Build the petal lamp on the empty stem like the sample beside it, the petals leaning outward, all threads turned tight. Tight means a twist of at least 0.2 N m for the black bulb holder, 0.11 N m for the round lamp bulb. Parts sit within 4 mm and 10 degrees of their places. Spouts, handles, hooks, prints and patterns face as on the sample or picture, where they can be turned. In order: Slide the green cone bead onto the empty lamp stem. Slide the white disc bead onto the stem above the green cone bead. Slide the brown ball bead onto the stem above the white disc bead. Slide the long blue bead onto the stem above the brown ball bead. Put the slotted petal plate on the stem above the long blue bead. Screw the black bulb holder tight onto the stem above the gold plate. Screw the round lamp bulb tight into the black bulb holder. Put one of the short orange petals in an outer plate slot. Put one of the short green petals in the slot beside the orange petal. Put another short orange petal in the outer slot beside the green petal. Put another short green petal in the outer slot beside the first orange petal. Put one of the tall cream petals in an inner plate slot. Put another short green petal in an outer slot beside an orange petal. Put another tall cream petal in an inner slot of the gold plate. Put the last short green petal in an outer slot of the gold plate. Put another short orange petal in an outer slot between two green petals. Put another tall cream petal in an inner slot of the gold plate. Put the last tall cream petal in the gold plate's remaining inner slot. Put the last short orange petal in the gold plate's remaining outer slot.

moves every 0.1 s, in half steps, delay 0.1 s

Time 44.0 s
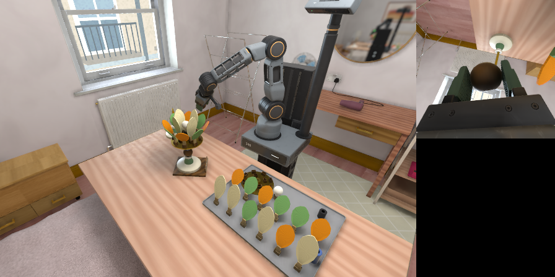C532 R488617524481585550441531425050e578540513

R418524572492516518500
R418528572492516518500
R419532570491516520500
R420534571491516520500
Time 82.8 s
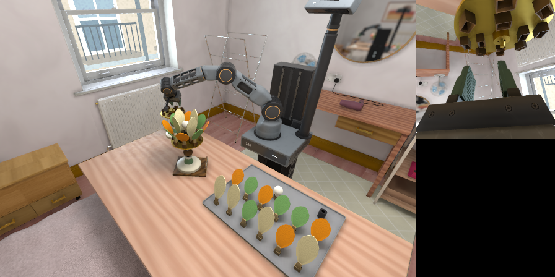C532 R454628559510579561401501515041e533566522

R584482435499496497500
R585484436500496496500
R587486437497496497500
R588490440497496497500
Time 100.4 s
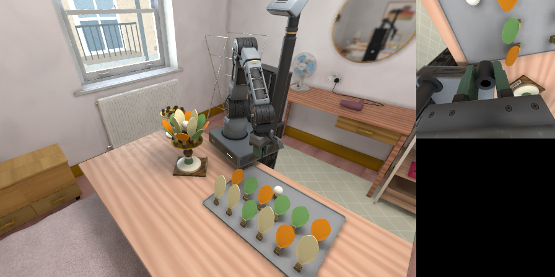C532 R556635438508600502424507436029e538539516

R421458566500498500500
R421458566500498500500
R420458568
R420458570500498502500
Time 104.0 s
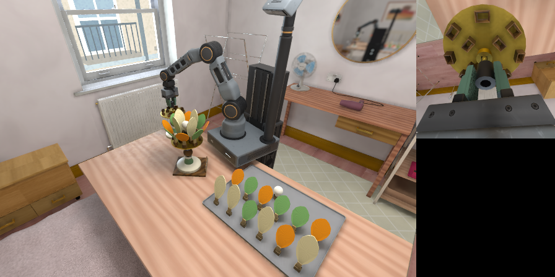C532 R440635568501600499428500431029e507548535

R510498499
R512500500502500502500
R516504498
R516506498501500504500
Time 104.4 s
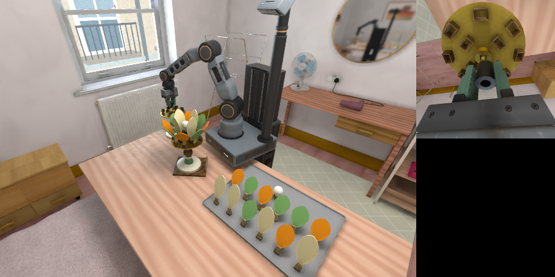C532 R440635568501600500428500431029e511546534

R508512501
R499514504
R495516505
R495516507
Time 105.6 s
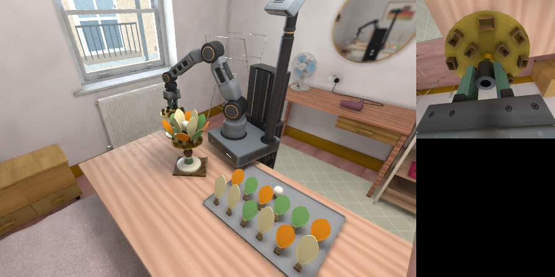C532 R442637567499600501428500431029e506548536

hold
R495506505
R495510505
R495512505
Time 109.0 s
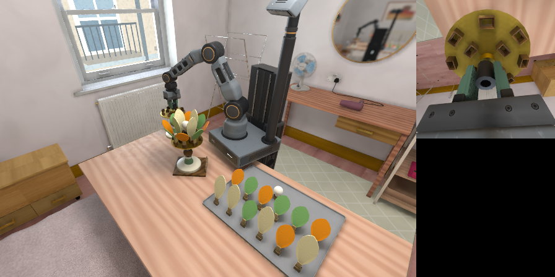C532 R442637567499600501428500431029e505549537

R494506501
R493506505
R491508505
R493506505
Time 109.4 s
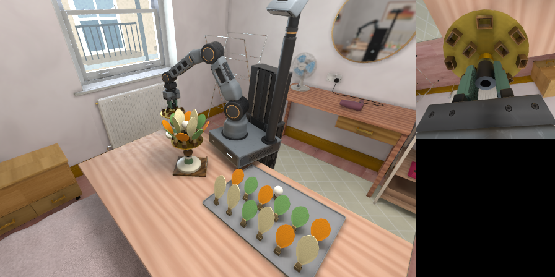C532 R442637567499600500428500431029e504549537

R495506507
R495506507
R498502502
R498502500
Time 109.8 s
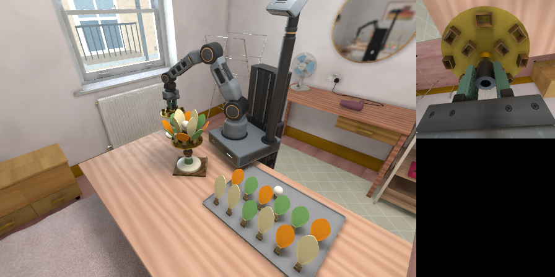C532 R441638567499600500428500431029e504550537

R500502500
R500504500
R500504502
R500506502
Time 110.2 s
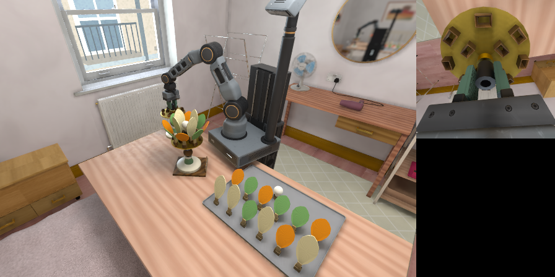C532 R441639567499600501428500431029e504549537

R500506502
R500506502500500498500
hold
R502508502
hold
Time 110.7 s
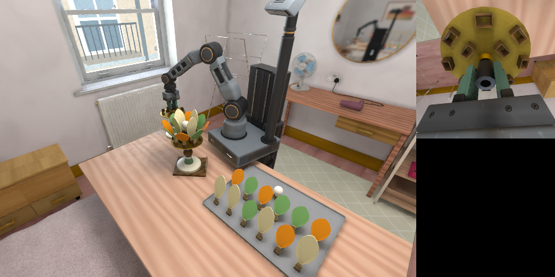C532 R441639567499600500428500431029e504549537

R502510502498500500500
hold
R500508502
R499502504500500500500
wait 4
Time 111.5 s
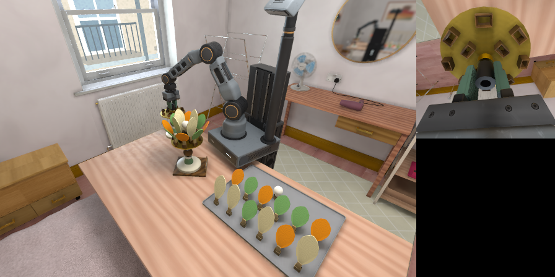C532 R441639567499600500428500431029e505549537

R499488504500502500500
R499474504500506500500
R501462504500512500500
R504452503500514502500
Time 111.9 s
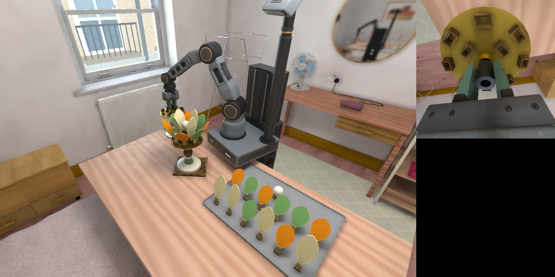C532 R440638568501600499425500434029e507548536

R512460498
hold
hold
R503504504500502500500
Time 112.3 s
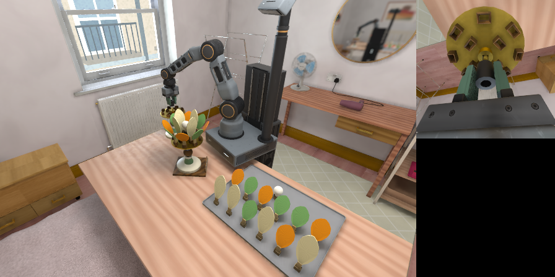C532 R442632567499600500422499437029e512545533

R495508507
hold
hold
R491508511 B501500502
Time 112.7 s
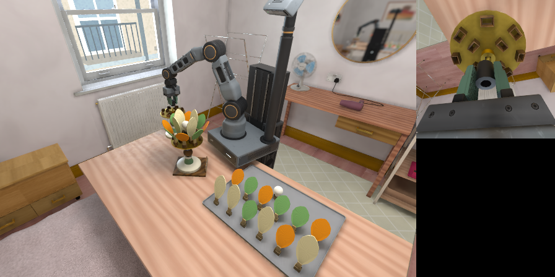C532 R443632567499600500422499438029e509547535

R494508513 B502500505
R498506516 B502500508
R500506518500502500500 B503500511
R503504523500504500500 B505500514
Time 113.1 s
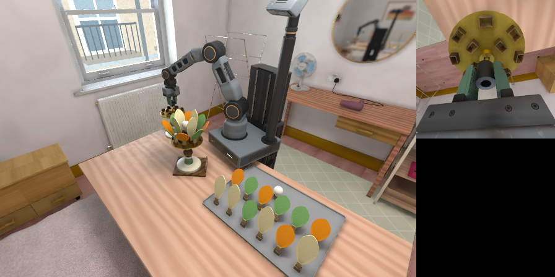C532 R442632566499600500423499436029e506548535

R508504526500504498500 B506500517
R514502527500504498500 B506500519
R519500532500506500500 B506500521
R522498535500508502500 B506500522
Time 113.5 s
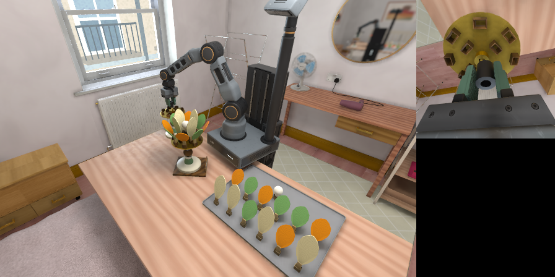C532 R440633565499600500424499435029e504548533

R525498536500508500500 B506500521
R526496537500508500500 B506500520
R529494532502508500500 B506500520
R538488522502508501500 B506500520
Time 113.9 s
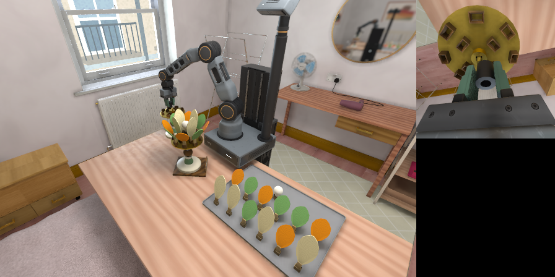C532 R439634566499600499424499435029e506546528

R530492525502508501500 B507500522
R516502536500508500500 B507500520
R517502533500506500500 B506500518
R520500530500506500500 B505500514
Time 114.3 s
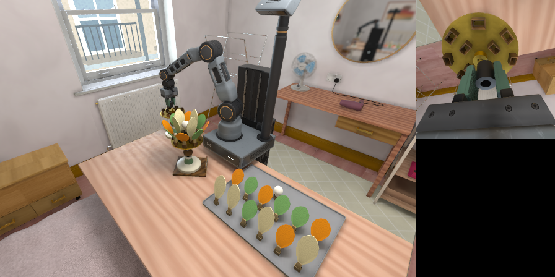C532 R440633564499600500424499434029e506545526

R515500531500506500500 B504500512
R510500525501506498500 B503500508
R508500518501506498500 B502500505
R508500514500504500500
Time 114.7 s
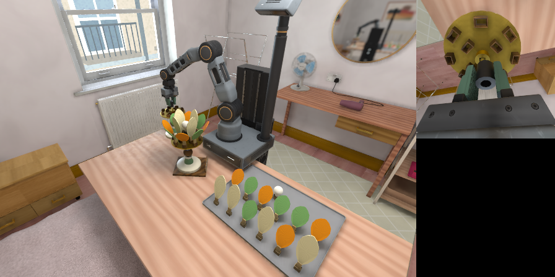C532 R440633566499600500423500436029e505546526

R505500510
R504500508500502500500
R502500505
hold
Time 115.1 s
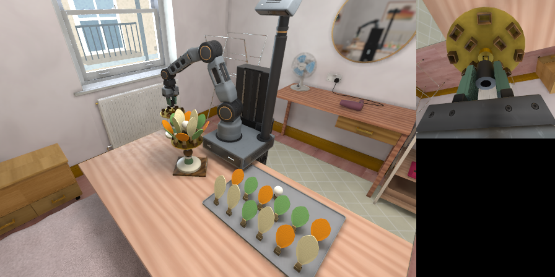C532 R441633568499600500422500437029e506546526

hold
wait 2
R500504500
R498508499
R498512499
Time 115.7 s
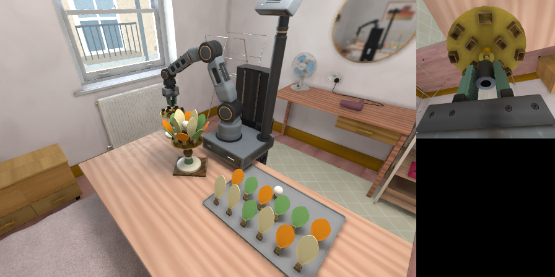C532 R441633568499600500422500437029e505546527

R498510499
R497510501
R497510501
R498508499
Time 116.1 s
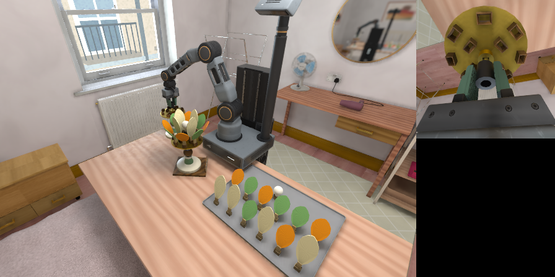C532 R441636568499600500422500437029e504547527

R501508498
R500510500
R500510500
R500508500
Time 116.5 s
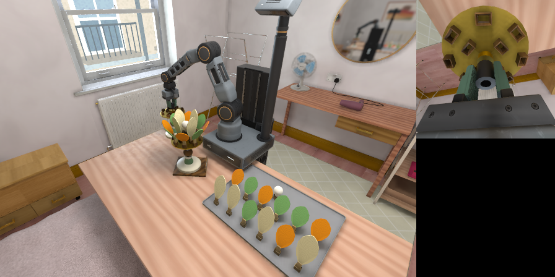C532 R440638568499600500422500437029e503547528

R500508500
R500510500
R500508500
R500500500
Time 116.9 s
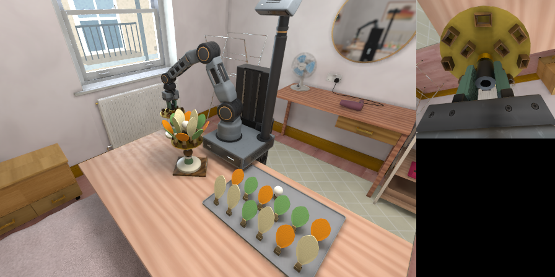C532 R441639568499600500422499437029e503547528

hold
hold
hold
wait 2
R500500500499546497500
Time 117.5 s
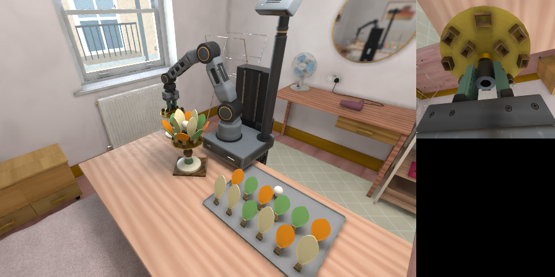C532 R441639568499600500422499437028e503547528

R500500500499592497500
R500500500499608497500
R500500500499610497500
R502500501499610497500
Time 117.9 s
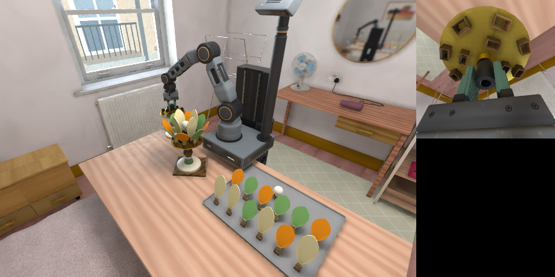C532 R441639568499600500400499496028e503547528

R502500501499610497500
R502500501499610497500
R502500501499610497500
R502500501498610499500
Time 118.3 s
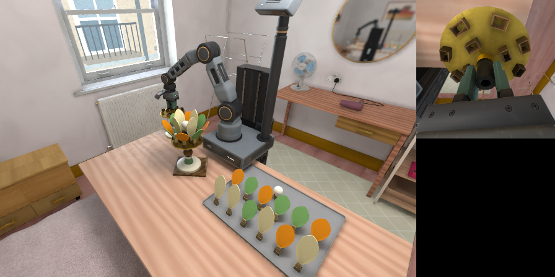C532 R441639568499600501430499571028e503547528

R502500501498610499500
R502500501498608499500
R502500501498608499500
R502500501498610499500
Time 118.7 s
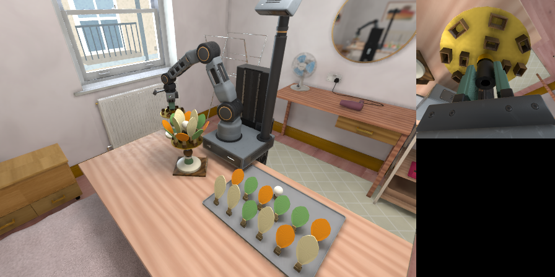C532 R441639568500600501504500600028e503547528

R501500498500610500500
R501500498500610500500
R501500498500610500500
R500500500500610500500
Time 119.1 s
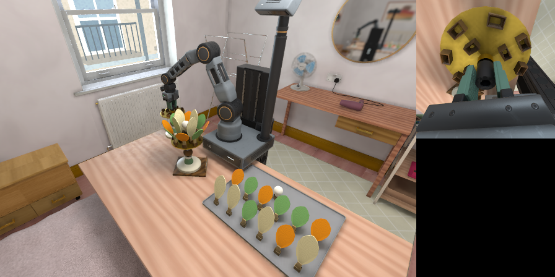C532 R441639568500600500577500564028e503547528

R500500500500610500500
R500500500500610500500
R500500500500610500500
R500500500500610500500
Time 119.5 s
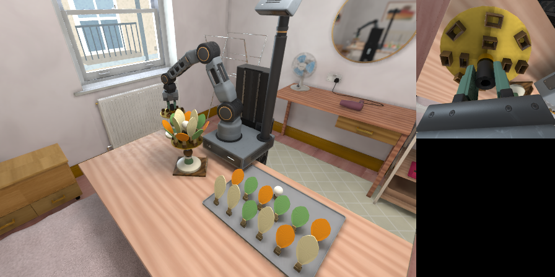C532 R441639568500600500599500487028e503547528

R500500500500608500500
R500500500500608500500
R500500500501610498500
R500500500501610498500
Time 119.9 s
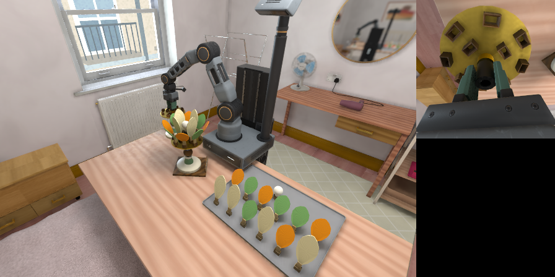C532 R441640568499600500558500418028e503547528

R500500500501610498510
R500500500501610498500
R500500500501602498500
R500500500501564498500
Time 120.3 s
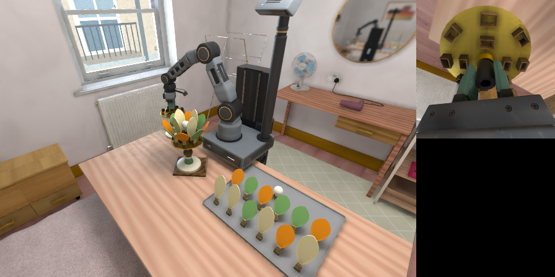C532 R441640568499600500479500402034e503547528

hold
R500500500500504500500
hold
hold
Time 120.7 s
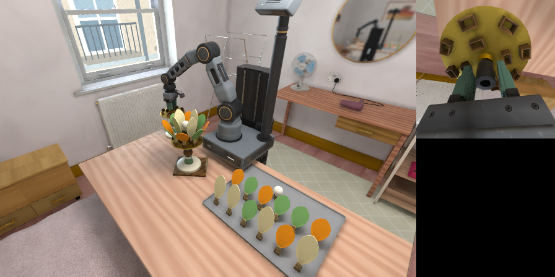C532 R440640568500600500461500408038e503547528

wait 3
R501500498
hold
R501498498
hold
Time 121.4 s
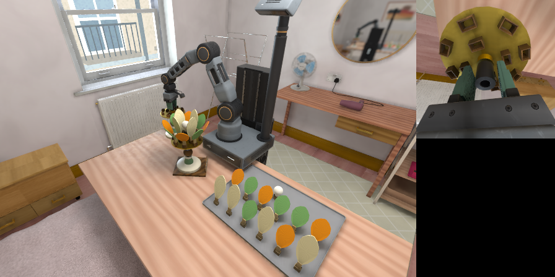C532 R441640567500600500461500408038e503547528

hold
hold
R500500500501492498500
R500500500501454498500
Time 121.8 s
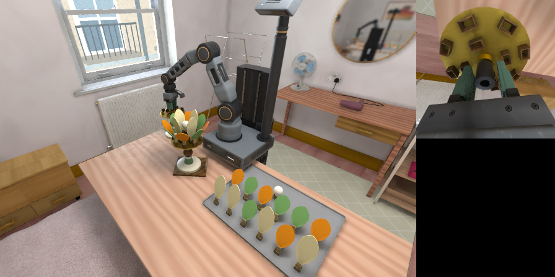C532 R441639567500600500463500407038e503547528

R500500500500412500500
R500500500500392500500
R502500501500390500500
R500500500500390500500
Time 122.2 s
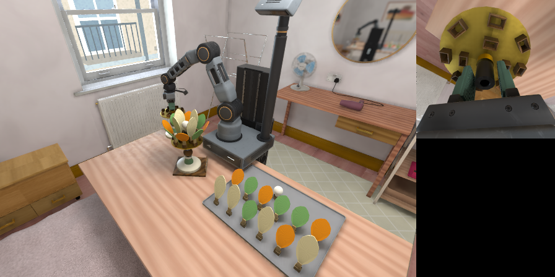C532 R441639567500600501535501406038e503547528

R500500500500390500500
R500500500500390500500
R500500500500390500500
R500500500498388499500
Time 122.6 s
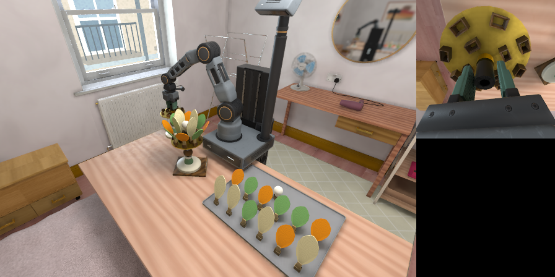C532 R441639567499600501593501463038e503547527

R500500500498388499500
R500500500500390500500
R500500500499390502500
R500500500500390500500
